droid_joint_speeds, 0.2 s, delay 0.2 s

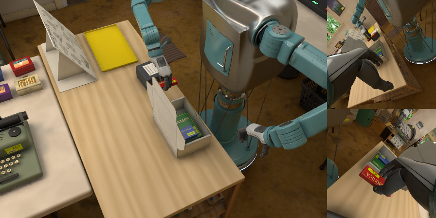R joints 81 35 -90 114 80 -50 -12, 390 -15 878, 0 1 -100, 3 100 1, 31, tips 14 22 124, 20 67 125, 4 68 125. L joints 102 107 -96 105 -55 82 95, 293 470 958, 0 0 -100, -18 98 0, 70, tips 15 -4 125, 22 -89 125, 4 -89 125. Torso joints 277. Base. Camera 854 893 1899, -29 -58 -76, -89 45 -1

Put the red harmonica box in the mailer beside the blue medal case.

[-0.03, -0.78, 0.01, -0.64, -0.14, -0.04, 0.16, 0.84, 0.000, 0.000, 0.000, 0.000, 0.000, 0.000, 0.000, 0.000, 0.000, 0.00, 0.00, 0.00, 0.00, 0.00, 0.00, 0.00, 0.27, 0.000, 0.000, 0.000, 0.000, 0.000, 0.000, 0.000, 0.000, 0.000, 0.000, 0.000, 0.000, 0.00]
